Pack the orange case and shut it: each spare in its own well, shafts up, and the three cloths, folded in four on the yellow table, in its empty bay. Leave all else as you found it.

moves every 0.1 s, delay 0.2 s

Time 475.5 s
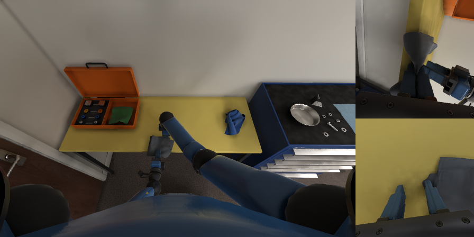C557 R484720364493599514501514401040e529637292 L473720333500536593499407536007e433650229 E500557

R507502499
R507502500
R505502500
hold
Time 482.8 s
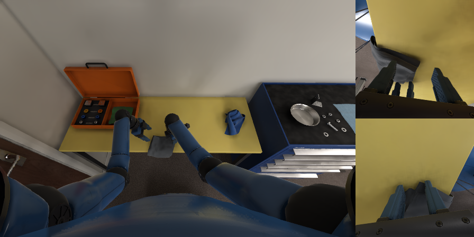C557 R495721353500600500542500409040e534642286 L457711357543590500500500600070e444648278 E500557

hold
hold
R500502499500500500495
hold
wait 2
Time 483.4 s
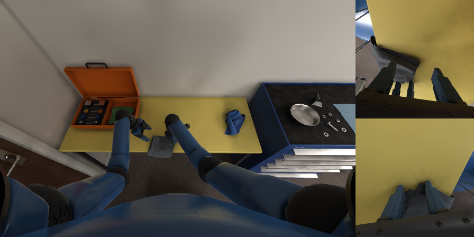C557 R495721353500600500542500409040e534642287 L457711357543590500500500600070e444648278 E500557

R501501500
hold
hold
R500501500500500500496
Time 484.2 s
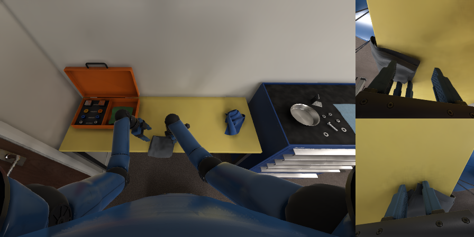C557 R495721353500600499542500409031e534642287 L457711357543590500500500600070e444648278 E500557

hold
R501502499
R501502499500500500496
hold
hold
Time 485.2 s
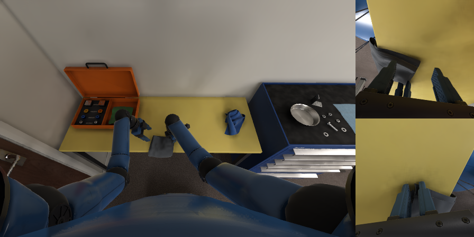C557 R495721353500600500542500409018e534642287 L457711357543590500500500600070e444648278 E500557

hold
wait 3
R501495500
R500489500500501500509
R499488500500504502500
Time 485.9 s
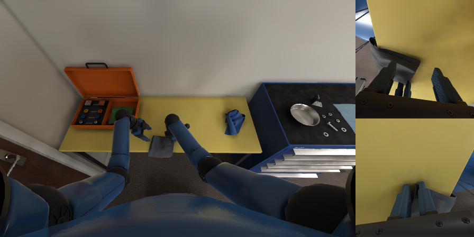C557 R495721353500600500542500409018e534642287 L457711357543590500500500600070e444648278 E500557

R499490500499507504520
R499492500499509506500
R499494500498511507532
R499495500498512507500
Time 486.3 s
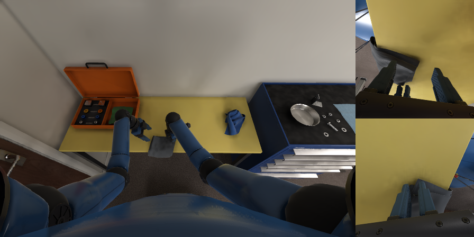C557 R495717353497600499537500407018e536643285 L457711357543590500500500600070e444648278 E500557

R498495501498511507518
R498495502499511507500
R498495501499511507508
R499495500498510507500
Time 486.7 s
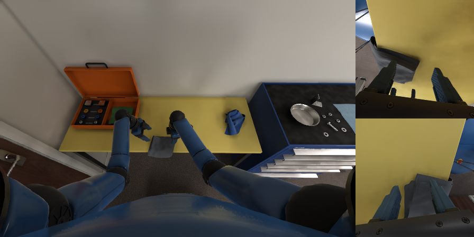C557 R494714353486599498520501402062e538644284 L457711357543590500500500600070e444648278 E500557

R499496501499509505500
R499498501500505503500
hold
hold
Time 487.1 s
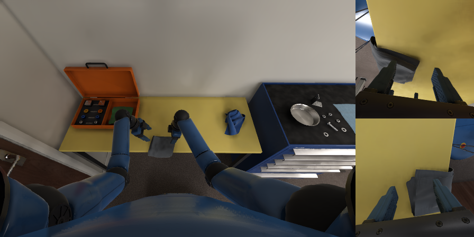C557 R493712354476597499504500400070e541646282 L457711357543590500500500600070e444648278 E500557

hold
R505494500500502500496 L501499496503499502500
R511489500500504500491 L503498491506498504503
R515485499500505500500 L505497486509498506500
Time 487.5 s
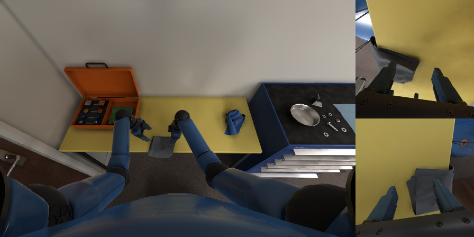C557 R493712354475597500503500400070e541646282 L457711357543590501500499600070e444648278 E500557

R517484498500506500488 L506496484511498508500
R520486498500505499500 L506496483512497508500
R522489498499503498500 L505496483512497508500
R523492497499502498500 L505496483512497508500
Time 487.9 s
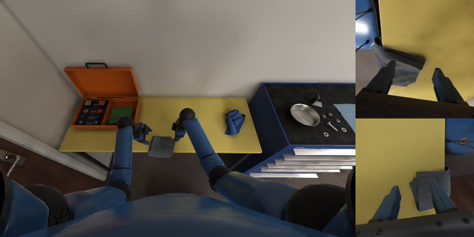C557 R500706353475597502494500400058e544648279 L459709351533593515497485599073e447652265 E500557

R525495496500502498496 L505496484512497508503
R525495495500502498500 L505495484512497508500
R525495495500502498500 L506495483512498508500
R525495495500502498500 L506495482512498508500
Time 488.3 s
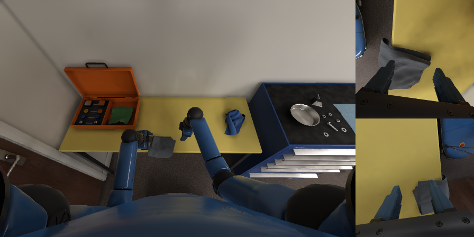C557 R511702352478598502491500400054e548649275 L461707343520592534496466594076e449654245 E500557

R525496495499502498496 L505495483512497508503
R525496495499502498500 L505495483512497508500
R525495496 L506497484513497507500
R525495495500501498500 L508501484513498505500
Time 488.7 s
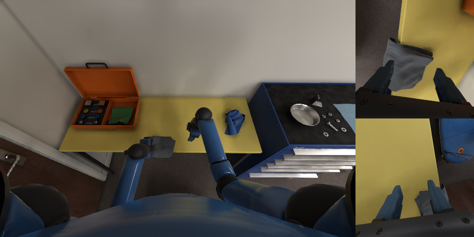C557 R522700350481598502488500401050e551651272 L464705336507586551498449586079e445652229 E500557

R525496495500502498496 L510505483514499503504
R525496496499502498500 L512508482515499501500
R524496496499502498500 L513511482515500500500
R519496496500502498500 L513514483514500500500
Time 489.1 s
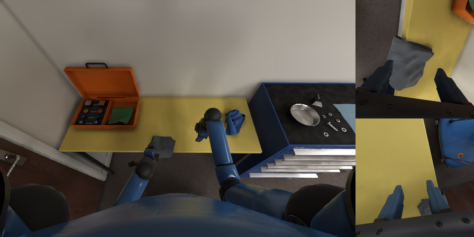C557 R534698348483598502485500401046e554651268 L468706328499573568500432573083e436648218 E500557

R514497498 L512514485514500500500
R507499499 L510512490512500500500
R502500499 L507512494510500499500
L505512497509500499500
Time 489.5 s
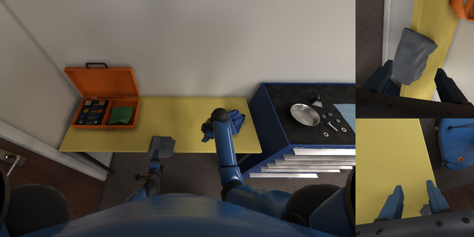C557 R541697347485599503483500401046e555652267 L473712321499557582501418557083e423645221 E500557

L504513499508500500500
L504514501508500500500
L503514502508500500500
L503513502507500500500
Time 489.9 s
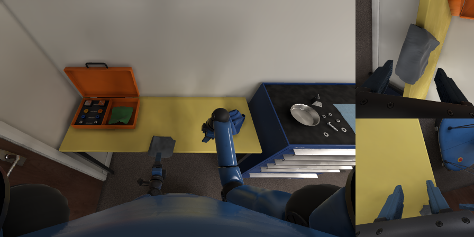C557 R542697346485599502483500401046e555652266 L476718320500545589500411545083e421647228 E500557

L503511501505500500500
L501506500503500500500
hold
L500500500
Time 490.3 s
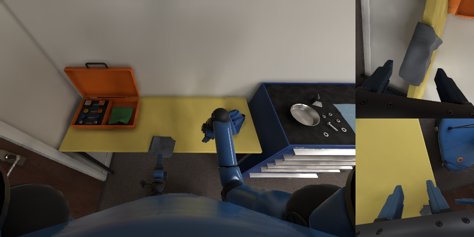C557 R541697346485599502483500401046e555652266 L477723321500536593500407536083e425649233 E500557

hold
L500500501
L500501507
L500501514
L500500518
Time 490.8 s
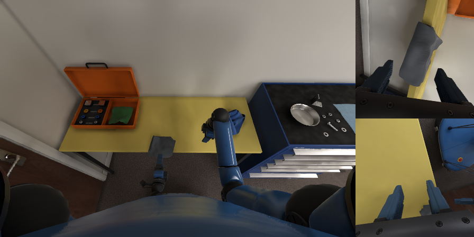C557 R541697346485599502483500401046e555652266 L477723321500536593500407536083e426650234 E500557

L500500519
R500500500 L500501519
L500501519
L500500517
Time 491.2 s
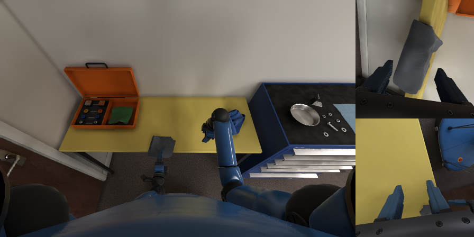C557 R541697346485599502483500401046e555652266 L477723329500536593500407536083e431651233 E500557

L500499514500500500490
L500497507
L500495500500500500477
L499494497
